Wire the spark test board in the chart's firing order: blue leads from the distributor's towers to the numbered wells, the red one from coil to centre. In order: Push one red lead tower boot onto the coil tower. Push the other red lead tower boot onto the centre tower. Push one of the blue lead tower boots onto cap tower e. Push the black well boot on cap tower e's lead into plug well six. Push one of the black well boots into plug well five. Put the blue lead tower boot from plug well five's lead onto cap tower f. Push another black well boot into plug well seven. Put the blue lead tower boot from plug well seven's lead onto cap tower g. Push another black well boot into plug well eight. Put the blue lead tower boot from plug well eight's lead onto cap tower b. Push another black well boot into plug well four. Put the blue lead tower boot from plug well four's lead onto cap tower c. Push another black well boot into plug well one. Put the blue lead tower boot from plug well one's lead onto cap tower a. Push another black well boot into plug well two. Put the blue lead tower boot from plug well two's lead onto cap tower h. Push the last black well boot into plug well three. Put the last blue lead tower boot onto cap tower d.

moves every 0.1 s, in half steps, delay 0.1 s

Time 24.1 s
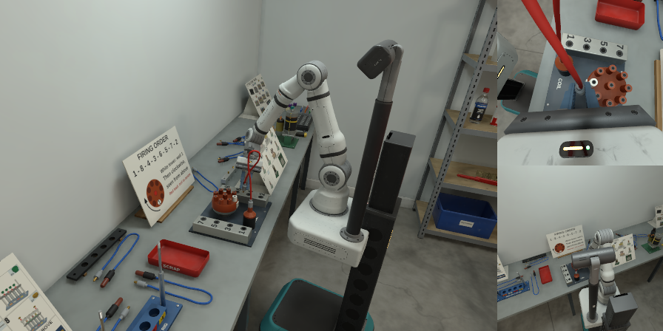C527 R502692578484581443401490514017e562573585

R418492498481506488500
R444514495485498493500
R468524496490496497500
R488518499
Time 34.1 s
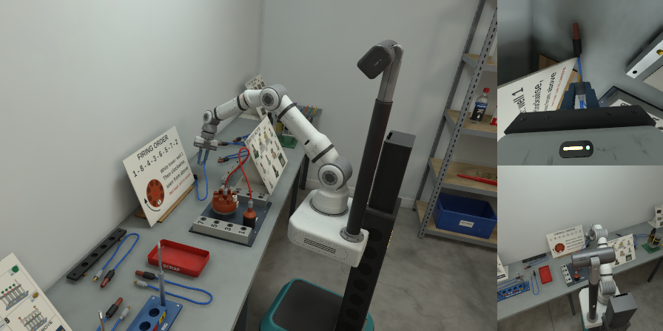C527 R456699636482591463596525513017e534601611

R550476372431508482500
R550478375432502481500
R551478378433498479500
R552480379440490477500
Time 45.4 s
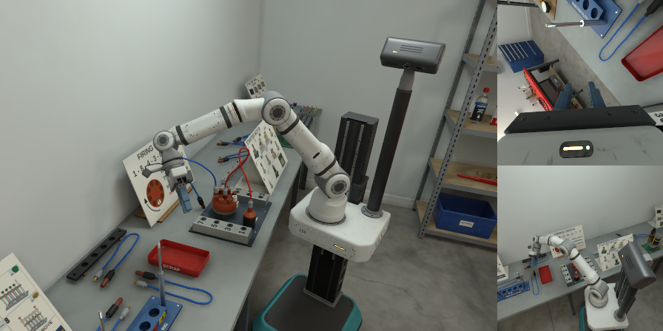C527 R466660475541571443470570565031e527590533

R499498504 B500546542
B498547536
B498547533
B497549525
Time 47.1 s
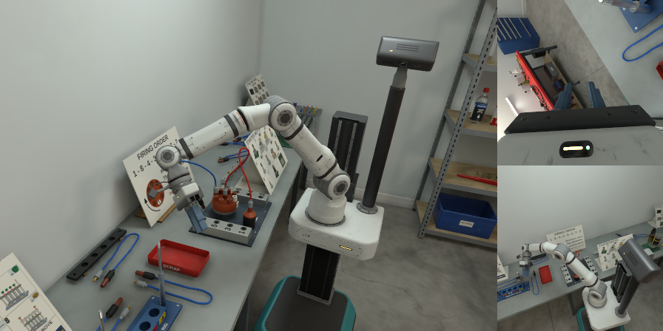C527 R476660457548571448462570560031e529590523

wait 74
R499500502 B500500498
R496500505500502500500 B500501495
R492500511 B499501490
R488500516500504500500 B498501485
R489500514 B500500501
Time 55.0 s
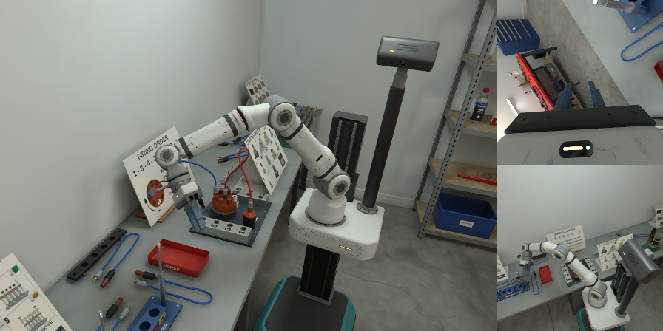C527 R474660460547571447463570561031e529590525

R498498503
R504500488500498500500
R507500490
R504498501
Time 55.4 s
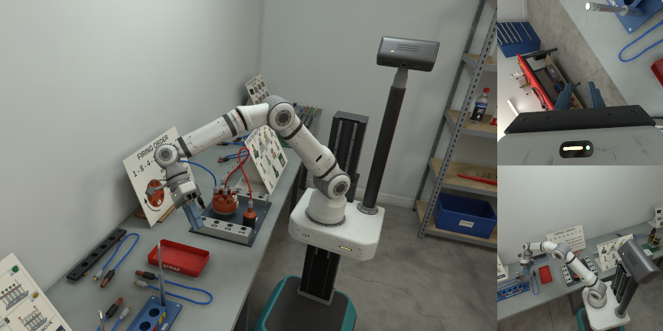C527 R474660460547571447463570561031e529590524

hold
hold
R500498503
R499498504
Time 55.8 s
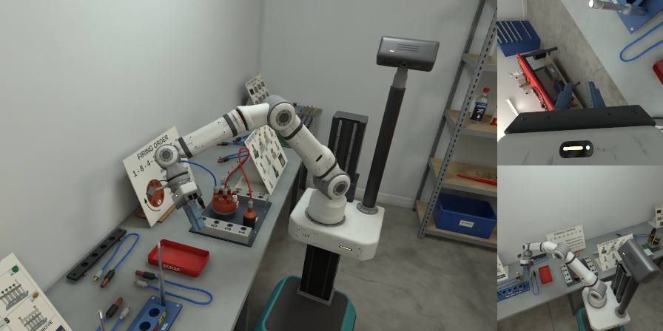C527 R475660459547571447463570561031e529590524

R498500503
hold
hold
hold
hold
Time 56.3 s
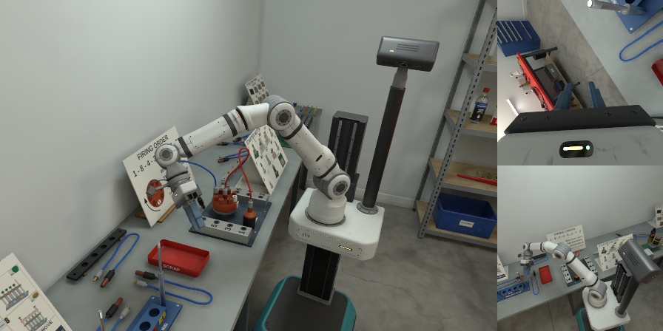C527 R474660460547571447463570561031e529590524

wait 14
R498482526500500500503
R498468556498498499500
R498460592497496498500
R501466611497494498500
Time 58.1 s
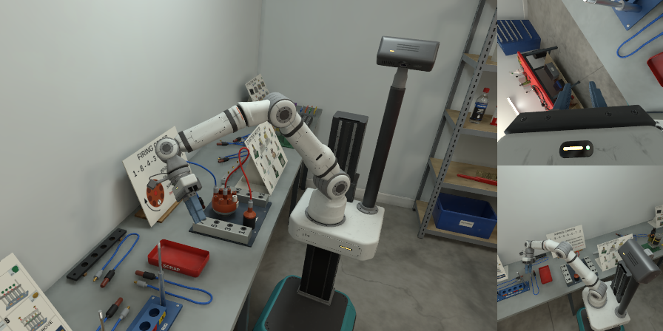C527 R474655470548570447463571560034e530588529

R499472623496492502500
R499474627495492506500
R497478629493490510500
R496484628492486514500
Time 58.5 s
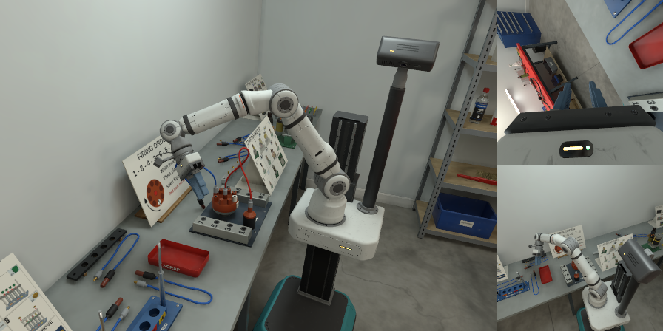C527 R474650495548570447457572555034e533583540

R495488629493484520500
R493490631493482522500
R495494632493482525500
R496498630493480525500
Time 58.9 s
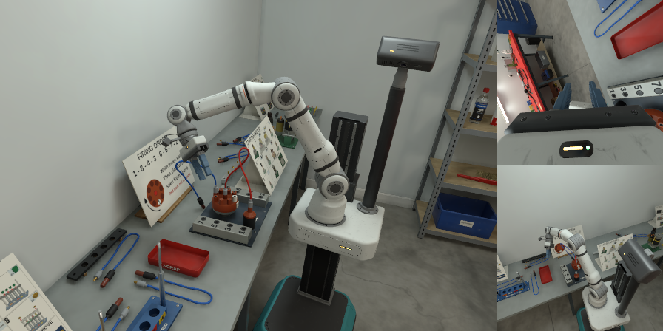C527 R473648521544573448441567545034e537580551

R496502630497480528500
R496504630498480529500
R498510632499480527500
R496516630501482528500
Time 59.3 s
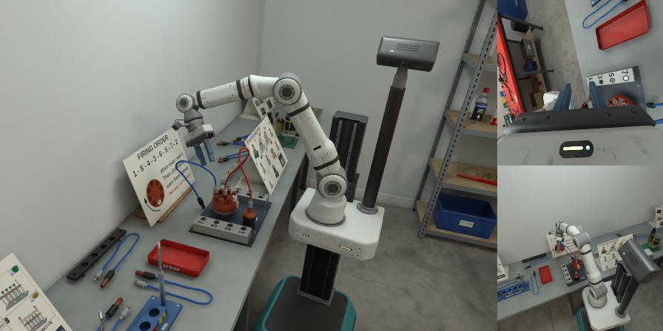C527 R473649548536580452424555534034e540579560

R490526628504486528500
R486536627507490528500
R478552621509496524500
R468564614512502524500
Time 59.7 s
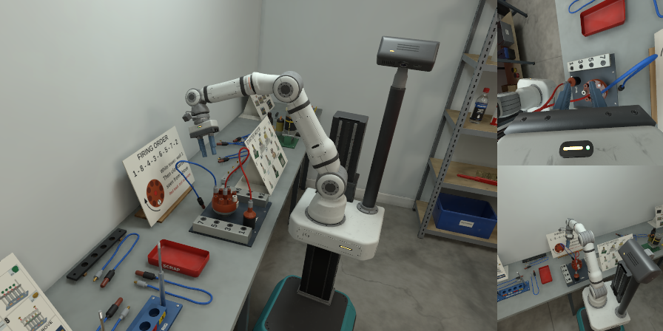C527 R470655574524587456413539530034e540580569

R461578601513508523500
R456590587514512521500
R457606566514514518500
R463618545512514514500
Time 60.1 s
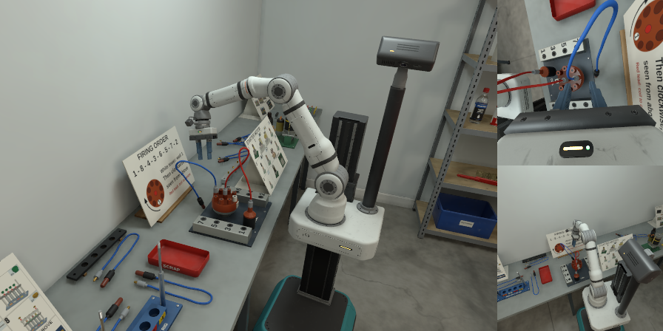C527 R462673592509593463411524538034e536585576

R476622515508512509500
R485618493505508506500
R494604478
R499586474
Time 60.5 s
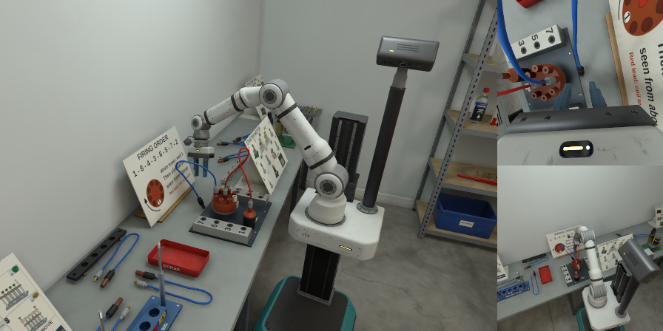C527 R459696592503594466412518544034e529591579

R503566477
R503548482
R503526490
R501510496
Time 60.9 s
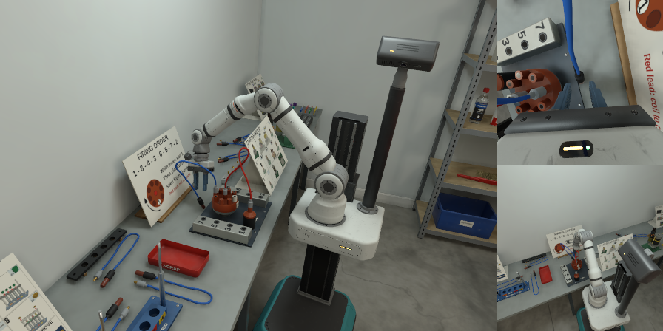C527 R460707589502594466412518544034e525594579

hold
hold
R500526487509498502500
R501552476516496502500
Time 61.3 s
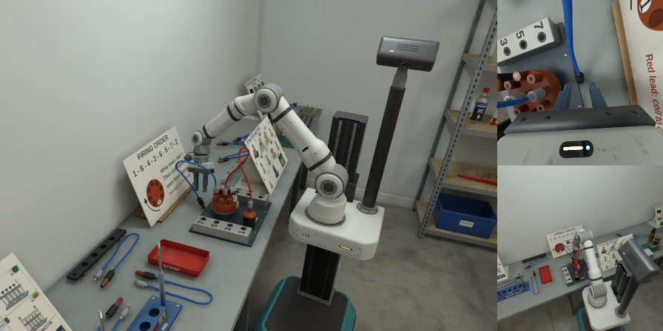C527 R460709588502595468412517544034e525594578

R499560474513496503500
R499546484
R502530494
R502520494
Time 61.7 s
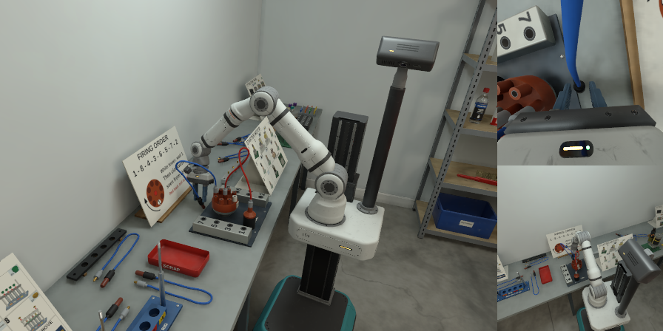C527 R460719584501596474411513543034e521597576

hold
hold
hold
R500500500500500500466
hold
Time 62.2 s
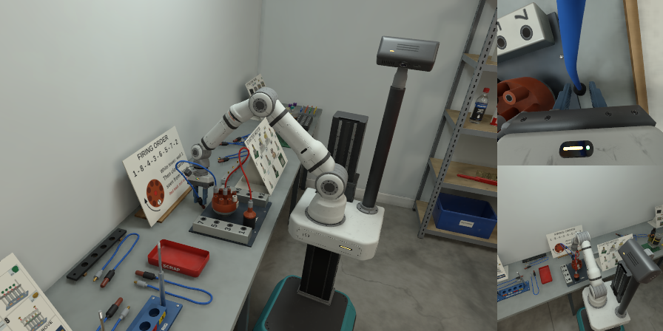C527 R460720584501596474411513543034e521598576

hold
hold
hold
hold
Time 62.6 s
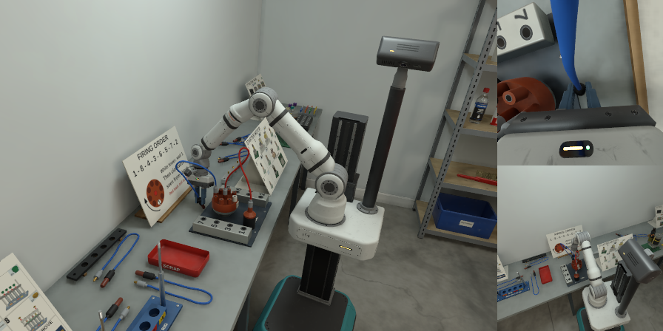C527 R460720584501596474411513543016e521598576

hold
hold
hold
hold
R505476506510504497500
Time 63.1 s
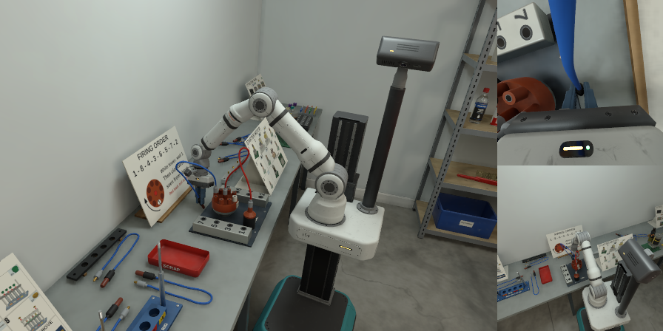C527 R460720584501596474411513543013e521598576

R510452513521510499500
R517430523536518502500
R523426535547524508500
R523428555549532518500
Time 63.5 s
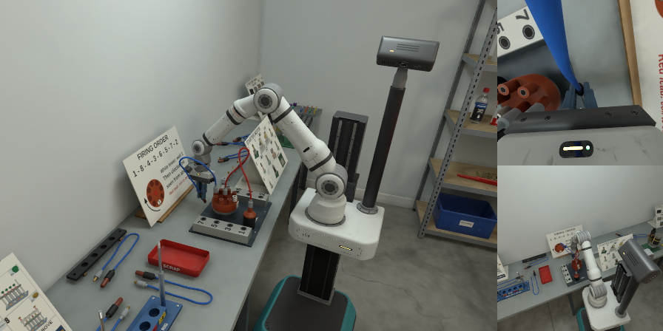C527 R462710587499600491415504553013e530587570

R521434569547534531500
R520446576536534545500
R524458571524530551500
R522474547510522540500
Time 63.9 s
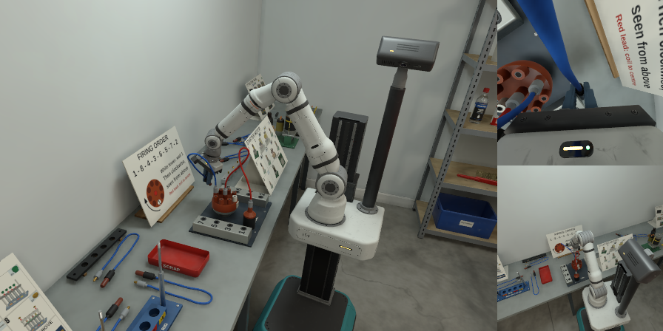C527 R466698601477595522433468567013e545577566

R513488523501512526500
R508496509496506515500
R508498509496506512500
R510496510499506512500
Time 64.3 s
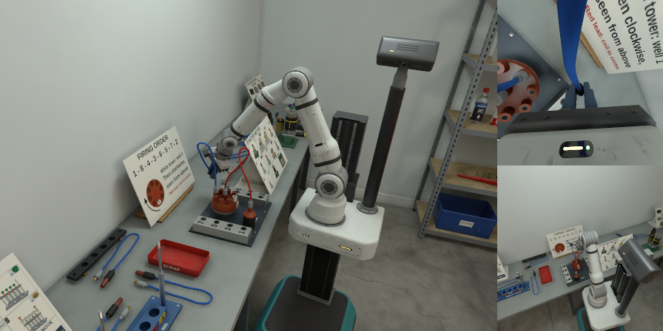C527 R469695605462589525446457572013e550574567

R510496510499506512500
R511496508497504513500
R512494511497506513500
R509494512497506513500
